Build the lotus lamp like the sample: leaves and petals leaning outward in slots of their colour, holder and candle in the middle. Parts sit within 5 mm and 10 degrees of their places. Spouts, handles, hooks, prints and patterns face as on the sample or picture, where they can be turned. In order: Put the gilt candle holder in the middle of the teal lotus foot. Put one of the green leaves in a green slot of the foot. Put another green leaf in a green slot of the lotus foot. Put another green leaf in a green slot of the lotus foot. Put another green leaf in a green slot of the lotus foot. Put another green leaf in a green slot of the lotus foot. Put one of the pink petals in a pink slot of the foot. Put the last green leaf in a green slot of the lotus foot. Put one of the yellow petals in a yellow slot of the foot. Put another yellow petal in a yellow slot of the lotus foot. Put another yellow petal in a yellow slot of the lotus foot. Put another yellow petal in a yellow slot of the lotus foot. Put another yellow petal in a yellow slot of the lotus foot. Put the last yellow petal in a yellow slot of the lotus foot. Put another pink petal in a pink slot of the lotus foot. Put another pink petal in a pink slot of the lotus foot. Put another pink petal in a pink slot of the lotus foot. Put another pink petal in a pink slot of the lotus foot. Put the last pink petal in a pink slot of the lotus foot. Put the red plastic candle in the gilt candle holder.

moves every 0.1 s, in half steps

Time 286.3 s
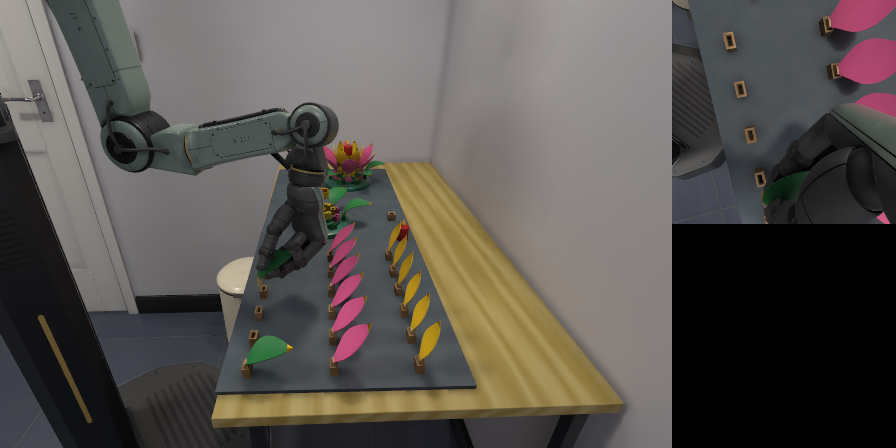C528 R470597393447562442545579543000t520546648i531562649m508561650r487551568e407549423

R496492573504446501500r500501499
R494492572504448503500
R494490572502448502500
R494490572502446502500
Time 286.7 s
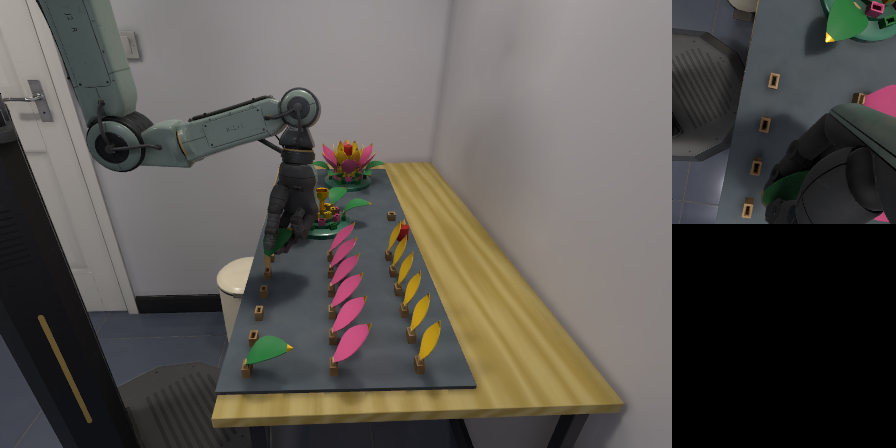C528 R470595408474562426523579557000t520546648i531562649m508561650r487552568e399550425

R494492572504446503500
R494492570504448503500
R494492568502448502500
R494492568502446502500
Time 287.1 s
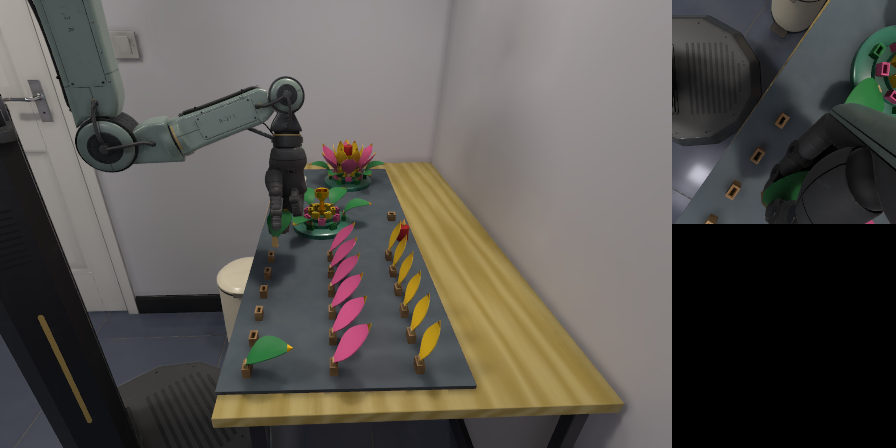C528 R470593423504562422497578562000t520546648i531562649m508561650r487552568e393550424

R496494569502444502500
R495496566502442500500
R495496564502442500500t500506499m500497498
R496496562502442500500
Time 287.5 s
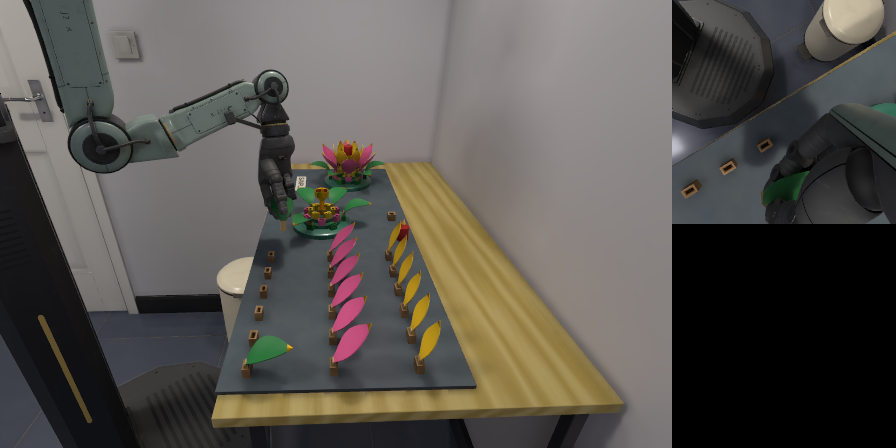C528 R470591438536563431471578556000t520546648i531562649m508561650r487552568e390550422

R496498562502442500500
R497498563500442500500
R498498561500442500500
R498498559502442498500
